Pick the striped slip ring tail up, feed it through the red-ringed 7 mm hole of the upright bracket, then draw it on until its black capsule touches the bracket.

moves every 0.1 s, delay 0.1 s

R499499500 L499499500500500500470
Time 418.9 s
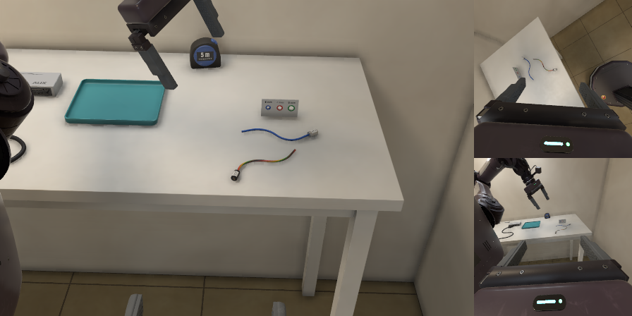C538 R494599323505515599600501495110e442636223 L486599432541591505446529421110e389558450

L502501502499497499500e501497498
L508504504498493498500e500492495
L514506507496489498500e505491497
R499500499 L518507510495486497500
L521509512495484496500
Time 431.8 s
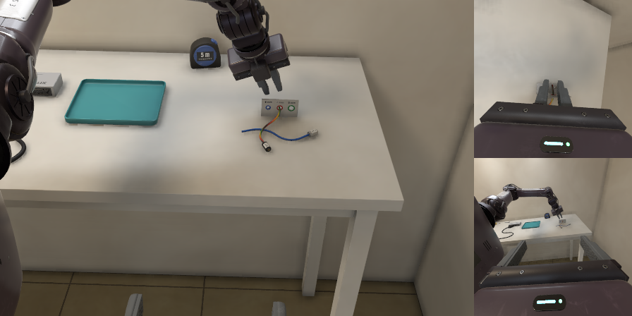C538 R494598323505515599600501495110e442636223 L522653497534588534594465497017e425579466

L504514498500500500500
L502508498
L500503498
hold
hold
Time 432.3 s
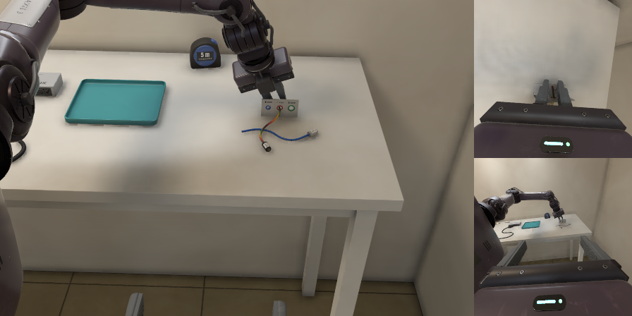C538 R494598323505515599600501495110e442636223 L524657496534588534594465497017e427584467

hold
L498498499500500500483
hold
hold
hold
hold
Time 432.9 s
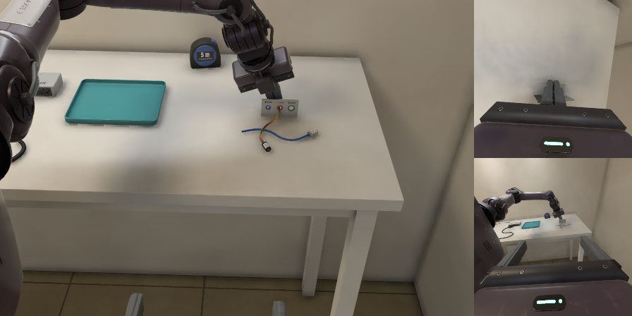C538 R494599323505515599600501495110e442636223 L524657496534588533594465498001e427584467

hold
hold
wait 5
L499499507502500502500
L499499516504499505500e513556501
L499502522505498508500
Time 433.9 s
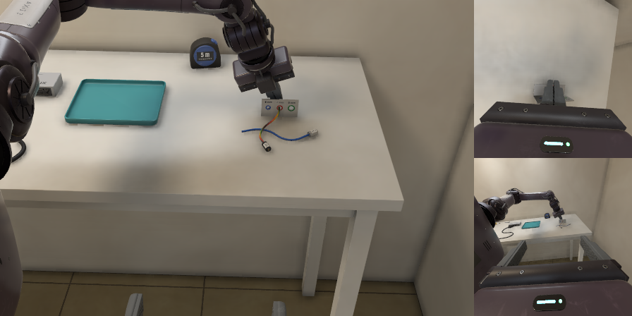C538 R494598323505515599600501495110e442636223 L524657499532588536594467497001e429595467

L502503523505499509500
L502503525505500509500
L501499528504499507500
L500498529503499504500
L499498529
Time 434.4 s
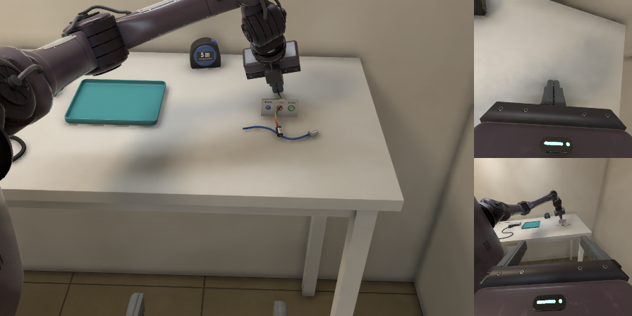C538 R494599323505515599600501495110e441636223 L525659514518589542598481497001e443609462

L499498525
L499498519
L500498513
L499498509501500500500
L499498507
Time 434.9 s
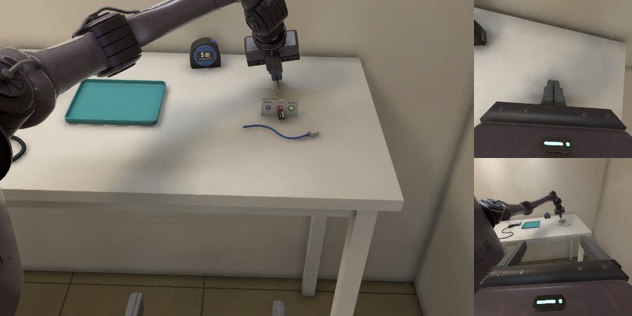C538 R494599323505515599600501495110e442636223 L525659525518589543598482497001e447608462

L499498506
L499499504
hold
hold
L499500498
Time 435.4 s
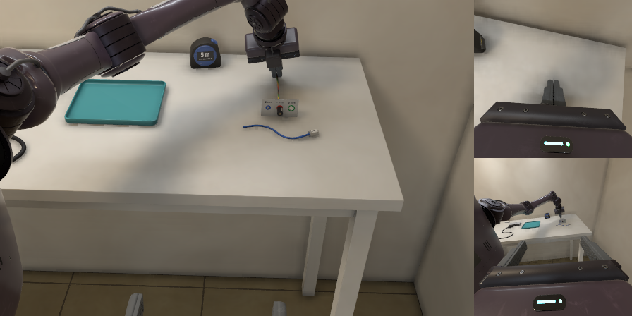C538 R494599323505515599600501495110e442636223 L525659527518589543598482497001e448608461

L498501496
L498501496
L499501496500500500513
hold
L499499498
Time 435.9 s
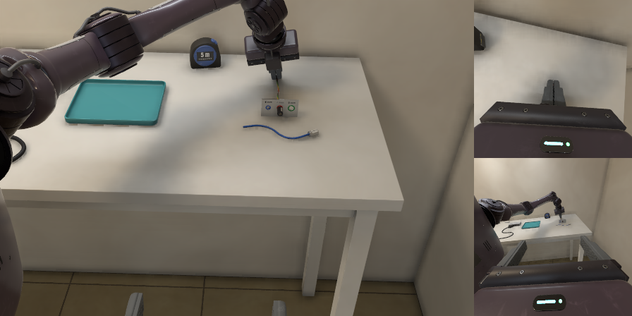C538 R494598323505515599600501495110e442636223 L525660526517588543598482497001e447608461

hold
hold
hold
L498497498500500499508
L497489492500500498500
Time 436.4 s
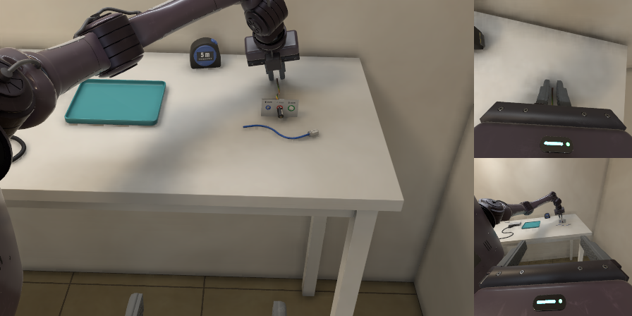C538 R494599323505515599600501495110e442636223 L525660526518588543598482497021e447608462

L495480486500500497500
L493474478500500495500
L492473471500500494540
L491477465500500494540e470475510
L491483459500500493540
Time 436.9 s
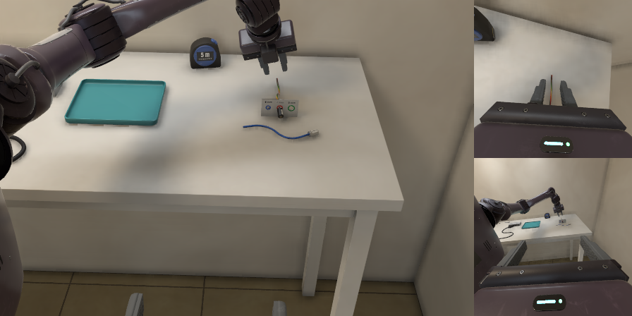C538 R494599323505515599600501495110e442636223 L523648515525586544596474497043e434600466

L490487455499500493535
L490489453498500494500
L491491457498500494500
L492492463499501494500
L493493471499501495500
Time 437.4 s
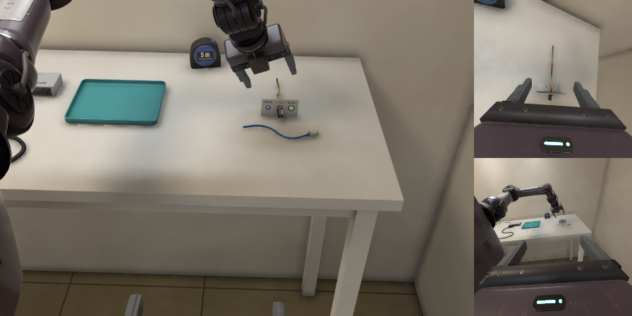C538 R494599323505515599600501495110e442636223 L519642492535583543593462497086e420576465

L495494478499500497500
L497497487
L499498495500500499500
hold
hold
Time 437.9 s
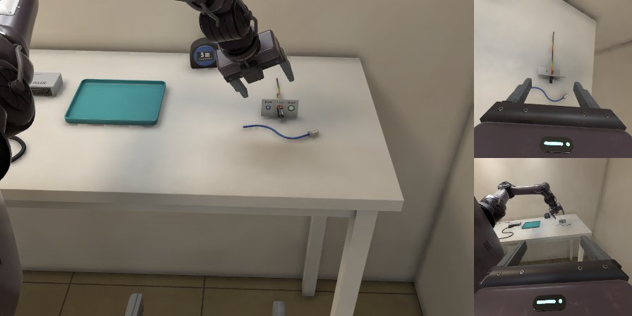C538 R494599323505515599600501495110e442636223 L517641484539582543591458497086e418574465

hold
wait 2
L499499500
hold
L499499499
hold
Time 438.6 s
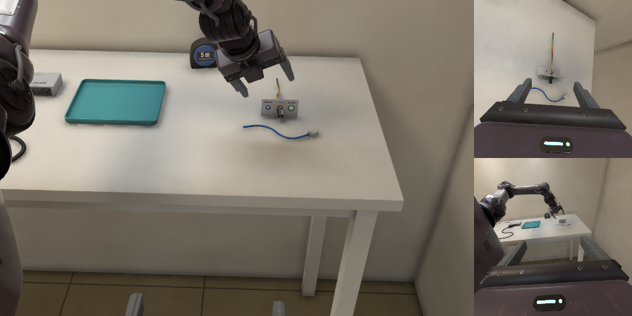C538 R494599323505515599600501495110e442636223 L517640484539582543591458497086e418574465

hold
hold
hold
hold
hold
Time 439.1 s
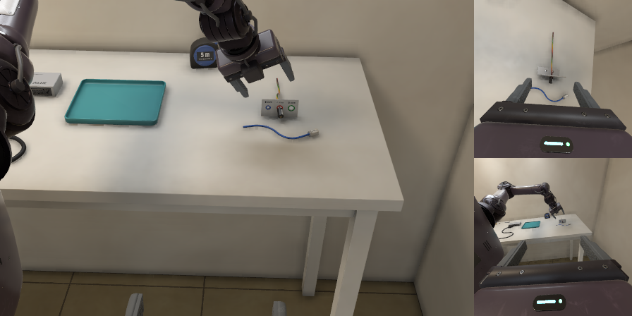C538 R494599323505515599600501495110e442636223 L517640484539582543591458497086e418574465

done
